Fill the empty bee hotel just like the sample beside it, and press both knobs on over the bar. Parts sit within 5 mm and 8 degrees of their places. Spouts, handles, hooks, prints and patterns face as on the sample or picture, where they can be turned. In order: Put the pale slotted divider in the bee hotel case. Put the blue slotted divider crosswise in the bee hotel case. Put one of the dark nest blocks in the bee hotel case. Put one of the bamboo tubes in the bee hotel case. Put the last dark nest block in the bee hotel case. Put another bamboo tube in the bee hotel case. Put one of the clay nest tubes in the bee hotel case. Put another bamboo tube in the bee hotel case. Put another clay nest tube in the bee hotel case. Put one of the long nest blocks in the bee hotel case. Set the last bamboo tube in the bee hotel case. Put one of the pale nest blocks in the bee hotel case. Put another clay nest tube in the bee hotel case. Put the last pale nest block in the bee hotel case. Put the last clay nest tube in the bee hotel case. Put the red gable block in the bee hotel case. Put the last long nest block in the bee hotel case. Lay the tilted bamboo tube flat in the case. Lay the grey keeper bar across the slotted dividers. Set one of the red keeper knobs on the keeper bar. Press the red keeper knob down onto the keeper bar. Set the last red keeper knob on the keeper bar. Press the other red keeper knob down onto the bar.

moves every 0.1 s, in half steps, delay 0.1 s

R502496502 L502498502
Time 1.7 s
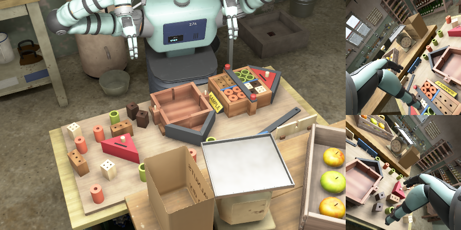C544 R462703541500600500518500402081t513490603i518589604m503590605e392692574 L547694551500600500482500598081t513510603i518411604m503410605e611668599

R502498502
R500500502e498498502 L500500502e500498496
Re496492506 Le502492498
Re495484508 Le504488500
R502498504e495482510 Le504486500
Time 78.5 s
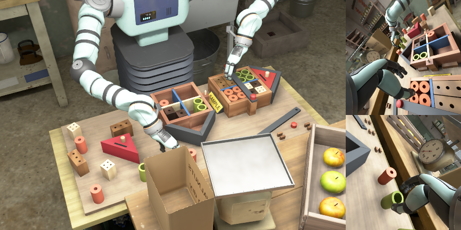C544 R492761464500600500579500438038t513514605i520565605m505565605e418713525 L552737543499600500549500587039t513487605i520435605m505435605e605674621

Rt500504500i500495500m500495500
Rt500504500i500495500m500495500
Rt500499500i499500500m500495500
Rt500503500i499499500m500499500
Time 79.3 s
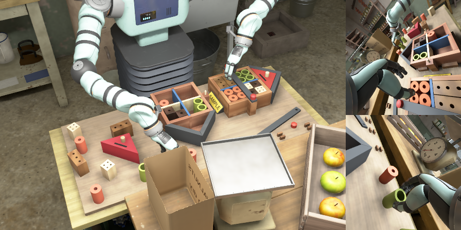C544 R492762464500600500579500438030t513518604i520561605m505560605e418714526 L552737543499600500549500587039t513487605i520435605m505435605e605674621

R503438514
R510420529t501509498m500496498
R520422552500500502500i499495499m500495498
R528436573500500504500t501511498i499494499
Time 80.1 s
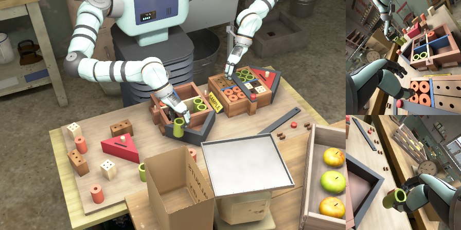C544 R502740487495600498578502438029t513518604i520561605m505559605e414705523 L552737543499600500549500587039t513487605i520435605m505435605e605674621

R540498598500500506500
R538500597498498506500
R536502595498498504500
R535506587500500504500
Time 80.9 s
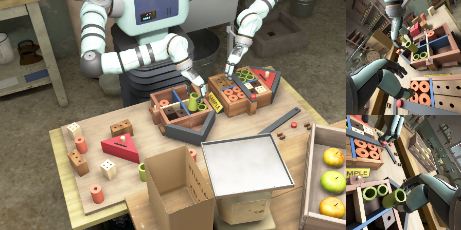C544 R516743520489599495578506438029t513518604i520561605m505559605e429705523 L552737543499600500549500587039t513487605i520435605m505435605e605674621

R496498502502500500500t502512498
R496498500
hold
hold
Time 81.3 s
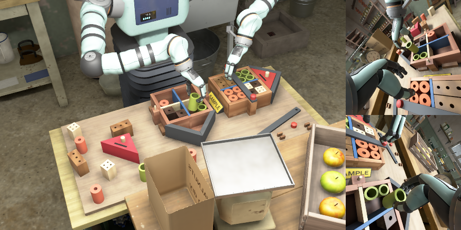C544 R515743520489599496578506438029t514518605i520561605m505559605e429705523 L552737543499600500549500587039t513487605i520435605m505435605e605674621

hold
R498496502
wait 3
R494500502498500496500
R492504503496500494500
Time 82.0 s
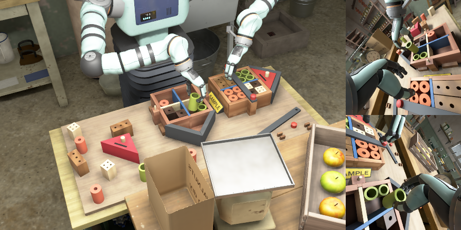C544 R515743520490599496578505438029t514518605i520561605m505559605e428705523 L552737543499600500549500587039t513487605i520435605m505435605e605674621

R492506503496500494500
R496506502
R500504502
R500502502
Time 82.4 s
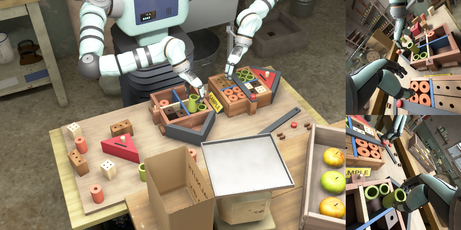C544 R515745520493600494578502438029t514518605i520561605m505559605e426707523 L552737543499600500549500587039t513487605i520435605m505435605e605674621

R498508502502500496500
R492518499503500490500
R488530497505500486500
R486536495505500484500t500508498i499495499m500496499
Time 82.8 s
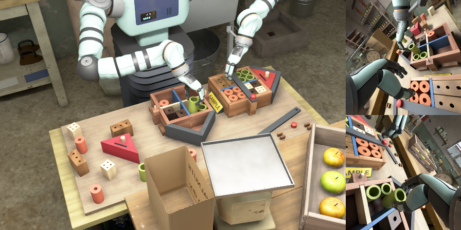C544 R514749520497600496578500438029t514518605i520561605m505559605e424710524 L552737543499600500549500587039t513487605i520435605m505435605e605674621

R488534495505500488500t500503500i500498500m500499500
R494526500502500494500t500499500i500501500m500501500
R498514500t500499500i500502500
Rt500499500i500502500m500502500
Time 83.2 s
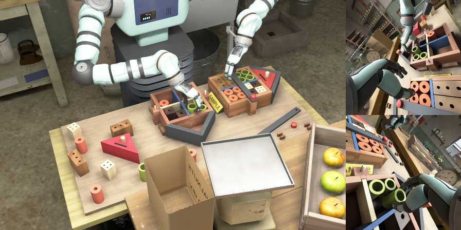C544 R513756519504600499578496438032t513517605i520562605m506560605e418717527 L552737543499600500549500587039t513487605i520435605m505435605e605674621

Rt500498500i500503500m500503500
R498498502t500497500i500503500m500503500
Ri500502500m500503500
hold
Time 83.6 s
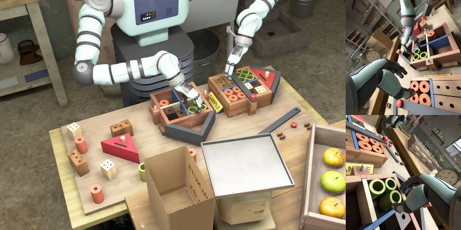C544 R513756519504600499578496438038t513514605i520565605m506564605e418717527 L552737543499600500549500587039t513487605i520435605m505435605e605674621

R498494502t499498500i500501500m500503500
R498484496t499496500i500503500m500504500
R497474484
R496474450
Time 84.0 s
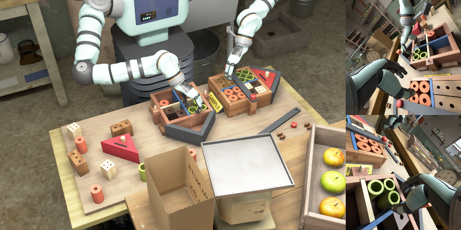C544 R513754517504600499578496438044t513511605i520567605m506568605e418715526 L552737543499600500549500587039t513487605i520435605m505435605e605674621

R493480415500500502500i500501500
R492488399
R492494395500500502500
R492496395500500502500
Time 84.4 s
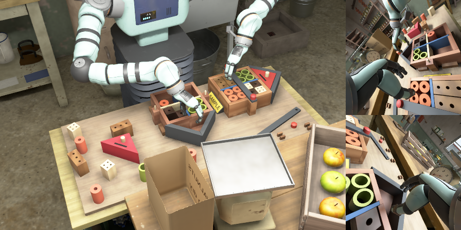C544 R512751496502600500578498438046t512510605i520568605m506568605e419711524 L552737543499600500549500587039t513487605i520435605m505435605e605674621

R492498395500500502500
R492504397500500502500
R494510405
R493516433
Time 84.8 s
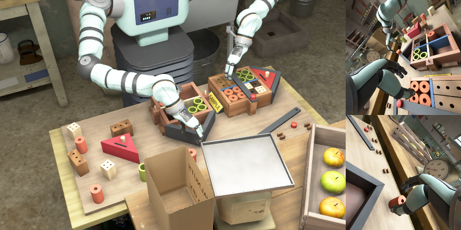C544 R510753473501600501579500438046t512510605i520568605m506568605e427709524 L552737543499600500549500587039t513487605i520435605m505435605e605674621

R495518461
R497512484
R498504498
hold
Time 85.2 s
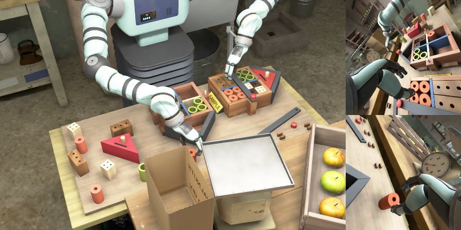C544 R510756468501600500579499438046t512510605i520568605m506568605e431709524 L552737543499600500549500587039t513487605i520435605m505435605e605674621

hold
R498498504500500502500
hold
hold
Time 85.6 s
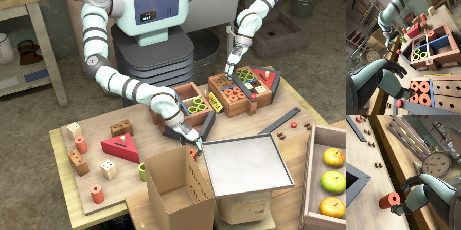C544 R510756468500600500579500438046t512510605i520568605m506568605e431709524 L552737543499600500549500587039t513487605i520435605m505435605e605674621

R498508502
R498520502t500503500i500497500m500497500
R498524504t500505500i500495500m500495500
R498522504i500495500m500495500
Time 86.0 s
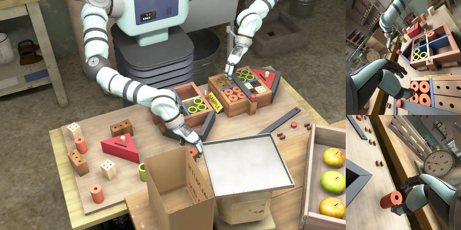C544 R510760468500600500579500438041t512512605i520566605m506566605e431711525 L552737543499600500549500587039t513487605i520435605m505435605e605674621

R498512502t500505500i500495500m500495500
Rt500504500i500495500m500495500
Rt500505500i500495500m500495500
Rt500499500i500495500m500495500
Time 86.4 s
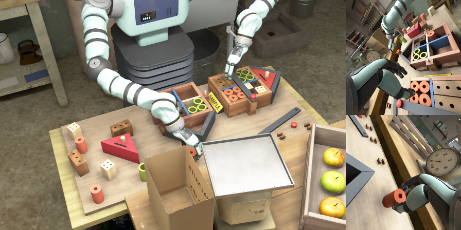C544 R510762468500600500579500438032t512516605i520561606m506560605e432712525 L552737543499600500549500587039t513487605i520435605m505435605e605674621

Rt500499500i500500499m500495500
Rt501505499i500498499m500499499
R498494502t501511498i499497499m500499499
R498480504t501513498i499495500m500498499
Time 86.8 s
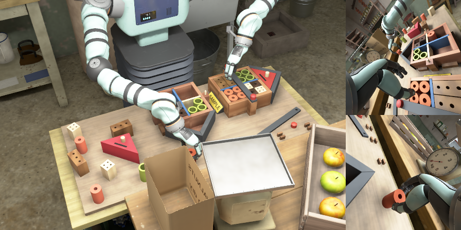C544 R510762468500600500579500438030t513516605i520560605m506558605e432712525 L552737543499600500549500587039t513487605i520435605m505435605e605674621

R498458506t500509498
R494432520t500507499
R489414541t500507499i499494499
R483422567t500509498m500496498
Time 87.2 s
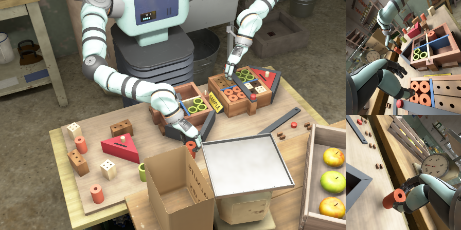C544 R509750472500600499579500438029t513517604i520560606m506558605e426707523 L552737543499600500549500587039t513487605i520435605m505435605e605674621

R479440589t501511498i499493498
R476460602
R473476608
R473486608
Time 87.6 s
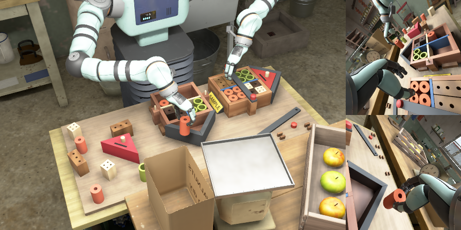C544 R504740493500600499579499438029t513517604i520559605m506558605e413704523 L552737543499600500549500587039t513487605i520435605m505435605e605674621

R473494610
R473498612
R473500610
R473504608
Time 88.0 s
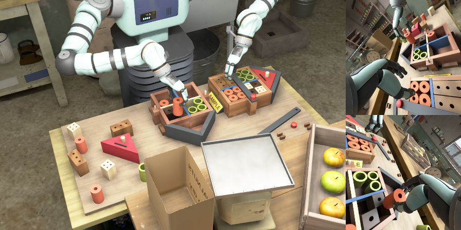C544 R499740514500600499579499438029t513517604i520559605m506558605e407703524 L552737543499600500549500587039t513487605i520435605m505435605e605674621

R476508602
R482510577
R488512547
R494508524502500500500
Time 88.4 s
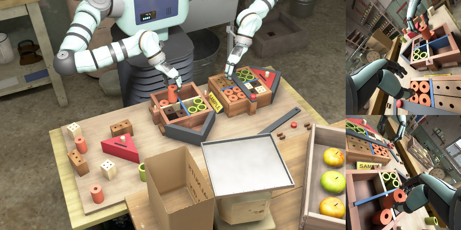C544 R495742532500600499579499438029t513517604i520559605m506558605e405704525 L552737543499600500549500587039t513487605i520435605m505435605e605674621

hold
R498500504
hold
hold
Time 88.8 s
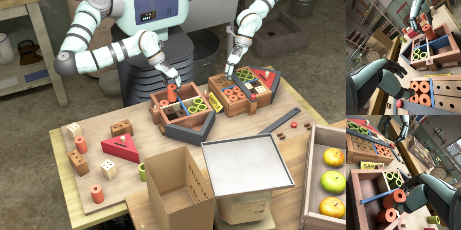C544 R495743534500600500579500438029t513517604i520559605m506558605e405705525 L552737543499600500549500587039t513487605i520435605m505435605e605674621

R500496502
hold
hold
hold
R500498502
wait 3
R498500502504500494500
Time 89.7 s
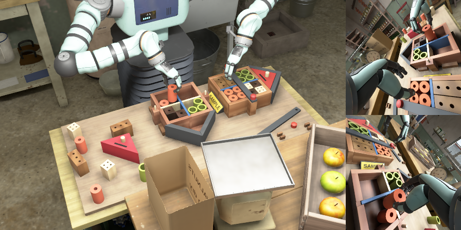C544 R495743534500600500579500438029t513517604i520559605m506558605e405705525 L552737543499600500549500587039t513487605i520435605m505435605e605674621

R496506502509500489500
R496514502507500491500
R498522502
R500534502t500511498m499497500
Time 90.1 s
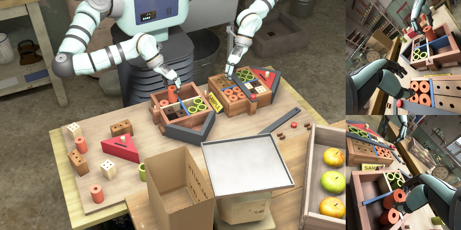C544 R495746534506600505578498438029t513517604i520559605m506558605e402709527 L552737543499600500549500587039t513487605i520435605m505435605e605674621

R502542500t500508499i500495499m500498500
R502538500t500503500i500498500m500499500
R500528502t500499500i500501500m501500499
R500516502t501499500m500501500
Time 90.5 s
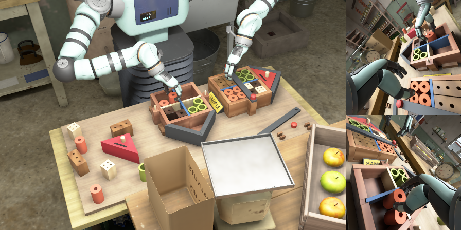C544 R495755534506600505579498438030t512517605i520560606m505558605e401715529 L552737543499600500549500587039t513487605i520435605m505435605e605674621

Rt501498500i500502500m500502500
R498498502t500496500i500505500m500506500
Rt500497500
Rt500499500m500504500
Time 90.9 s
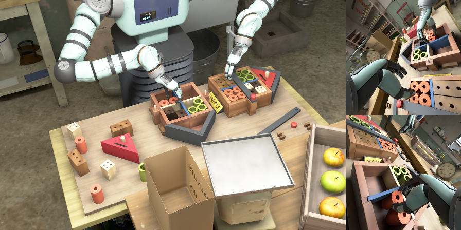C544 R495757534506600505579498438034t513515605i520562605m506561605e401716530 L552737543499600500549500587039t513487605i520435605m505435605e605674621

hold
R498496500t500499500i500502500m500503501
R494486500500502500500t500497500i500503500m500504500
R486474495500504500500i500503500
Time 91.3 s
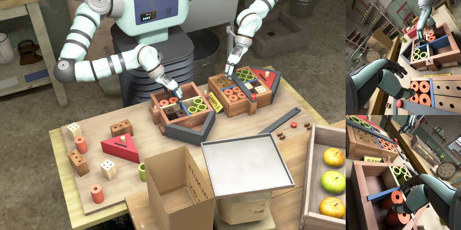C544 R495756534506600505578498438041t512513605i520567605m506566605e401715529 L552737543499600500549500587039t513487605i520435605m505435605e605674621

R462476479500508502500
R435482463500514504500
R419488453498520504500t500499500
R414492449498522504500
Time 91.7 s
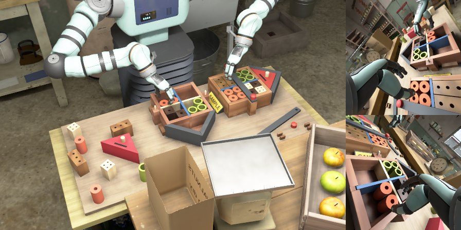C544 R483752526504600503571499430045t512511605i520568605m506568605e389708532 L552737543499600500549500587039t513487605i520435605m505435605e605674621

R414496449498520504500
R416498449498520504500
R416498449498520504500
R416500449498520504500
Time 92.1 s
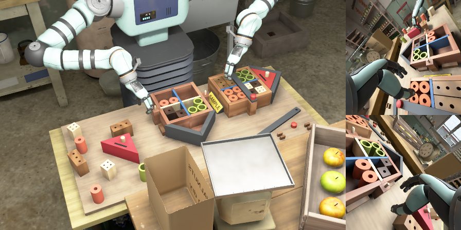C544 R464752514502600502560500420045t512510605i520568605m506568605e374700540 L552737543499600500549500587039t513487605i520435605m505435605e605674621

R419506453498520504500
R425510456498520504500
R446514470498514502500
R469514483
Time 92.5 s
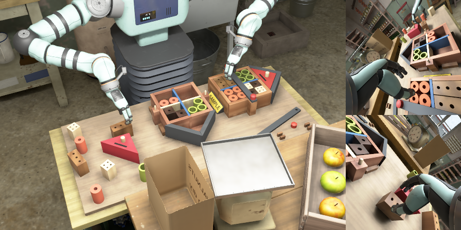C544 R448754505501600500549500413045t512510605i520568605m506568605e367694547 L552737543499600500549500587039t513487605i520435605m505435605e605674621

R489508493500502502500
R498504500500502502500
hold
hold
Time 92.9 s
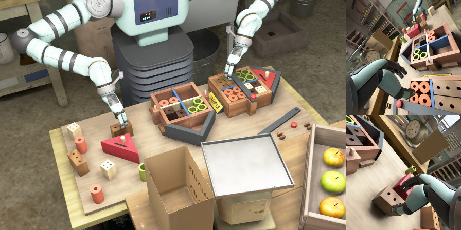C544 R447756504500600500547500412045t512510605i520568605m506568605e366694547 L552737543499600500549500587039t513487605i520435605m505435605e605674621

hold
hold
R500508504
R502520504t500503500i500497500m500498500
R502524502t500505500i500495500m500495500
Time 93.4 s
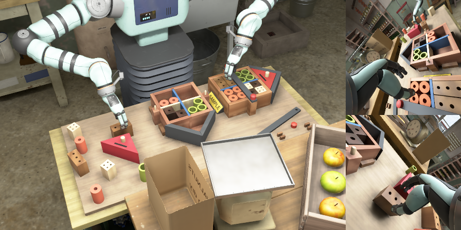C544 R447758504500600500547500412045t512510605i520568605m506568605e366695547 L552737543499600500549500587039t513487605i520435605m505435605e605674621

R500524502i500495500
R498514504t500505500i500495500m500495500
R498502502t500505500i500495500m500496500
Ri500494500m500495500
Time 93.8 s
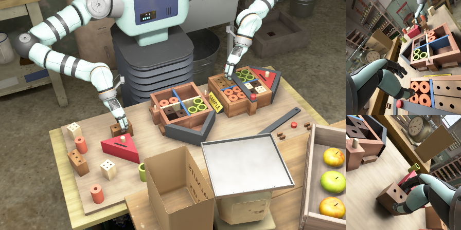C544 R447762504500600500547500412034t512515605i520562606m506562605e367698547 L552737543499600500549500587039t513487605i520435605m505435605e605674621

Rt500501500i500499500m499500500
Rt501506499i499497499m500499499
Rt501510498i499496499m500497499
R500494502t501512498i499495499m500495499
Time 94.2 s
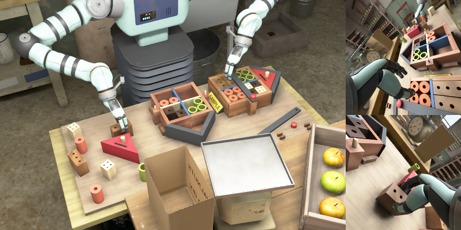C544 R447762504500600500547500412033t512516605i520561605m505562605e367698547 L552737543499600500549500587039t513487605i520435605m505435605e605674621

R500480502i500494499
R502462504t501511498i500493499m500494499
R513434509
R527414516
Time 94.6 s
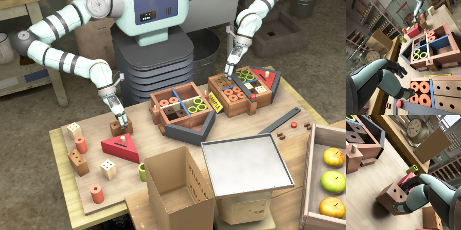C544 R448755505500600500547500412032t513517605i521561606m506561605e367694546 L552737543500600500549500587039t513487605i520435605m505435605e605674621

R548416528500502500500
R567430540500504500500
R581448547500504500500
R586464551500504500500e583516437
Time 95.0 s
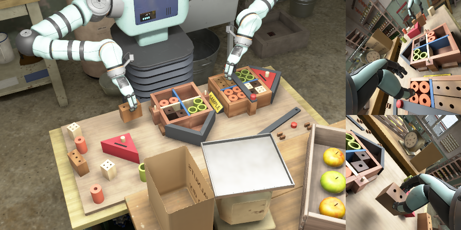C544 R461740512500600500545500411032t513517605i521561606m506561605e376693538 L552737543500600500549500587039t513487605i520435605m505435605e605674621

R590478555500506500500
R592486556
R594492556500504500500
R592496556500504498500
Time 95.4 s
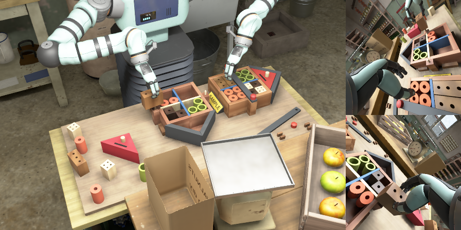C544 R482737524500600500542500409032t513517605i521561606m506561605e400696525 L552737543500600500549500587039t513487605i520435605m505435605e605674621

R592500554500506498500
R592504554
R588508553500504500500
R580514551500504500500
